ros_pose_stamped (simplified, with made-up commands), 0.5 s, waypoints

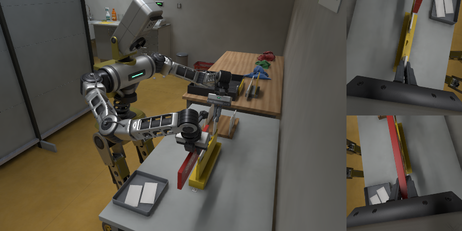R 556 -160 230, -11 47 -87, 97 23 0, 14. L 485 144 205, 9 -40 -91, -97 -23 0, 4. Base. Camera 922 -807 777, -52 71 -47, 81 59 1
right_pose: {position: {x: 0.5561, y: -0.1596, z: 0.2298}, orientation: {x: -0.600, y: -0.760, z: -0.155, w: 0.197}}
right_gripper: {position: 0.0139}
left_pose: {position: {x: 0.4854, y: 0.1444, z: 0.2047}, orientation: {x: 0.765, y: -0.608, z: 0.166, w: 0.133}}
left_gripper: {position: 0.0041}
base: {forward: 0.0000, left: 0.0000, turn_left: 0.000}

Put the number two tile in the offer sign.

right_pose: {position: {x: 0.5561, y: -0.1594, z: 0.2304}, orientation: {x: -0.600, y: -0.760, z: -0.155, w: 0.197}}
right_gripper: {position: 0.0004}
left_pose: {position: {x: 0.4853, y: 0.1437, z: 0.1685}, orientation: {x: 0.765, y: -0.609, z: 0.165, w: 0.131}}
left_gripper: {position: 0.0000}
